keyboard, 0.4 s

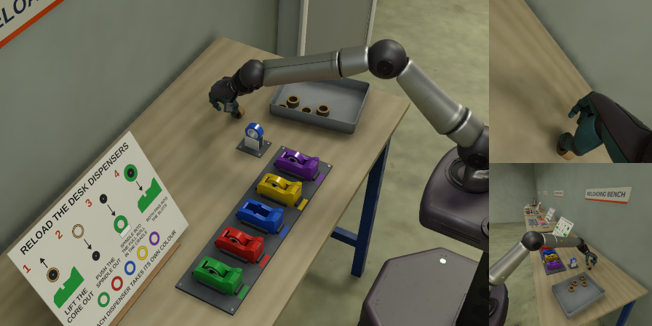R -52 1414 1598, 13 97 22, -87 0 50, 22, tips 15 21 124, 15 72 126, 7 44 74, -10 40 66, -22 39 59. Base. Camera 1440, 0 72 70, 100 0 0

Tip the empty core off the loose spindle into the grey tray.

> d28 r28 s2 k12 j7 x2
